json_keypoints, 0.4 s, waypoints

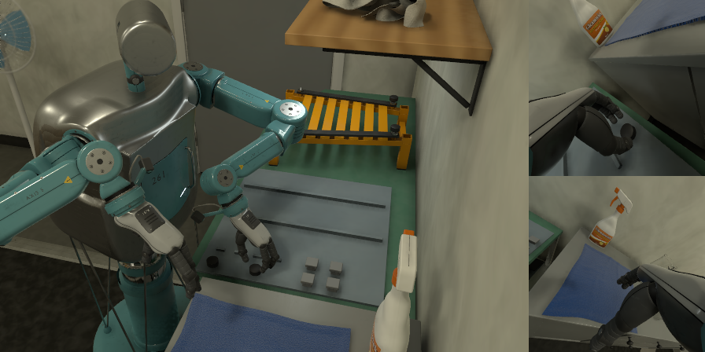R 401 -340 263, 0 0 -100, 98 -21 0, 96, tips 15 -12 123, 21 106 124, 4 106 125. L 427 -65 48, 0 0 -100, -99 12 0, 38, tips 15 -20 124, 23 -73 125, 6 -73 125. Base. Camera 792 -781 852, -35 75 -57, 91 42 -1
{"right": {"points": [400.6, -340.2, 382.8, 344.1, -328.0, 262.7, 457.5, -352.1, 262.9], "thumb": [15.0, -12.0, 123.1], "index": [21.2, 105.7, 124.2], "middle": [4.1, 106.3, 125.3]}, "left": {"points": [427.0, -65.2, 168.4, 398.6, -61.6, 48.4, 456.1, -68.3, 48.5], "thumb": [15.2, -20.3, 124.4], "index": [23.4, -72.9, 125.4], "middle": [6.0, -73.5, 125.2]}, "base": [0.0, 0.0, 0.000]}

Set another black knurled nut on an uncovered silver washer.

{"right": {"points": [400.4, -340.1, 382.7, 343.9, -327.9, 262.6, 457.3, -351.9, 262.8], "index": [21.2, 105.6, 124.3]}, "left": {"points": [427.3, -64.2, 146.8, 398.8, -60.5, 26.7, 456.5, -67.3, 26.9], "thumb": [15.3, -20.1, 124.4], "index": [23.4, -73.0, 125.4], "middle": [5.9, -73.6, 125.1]}}
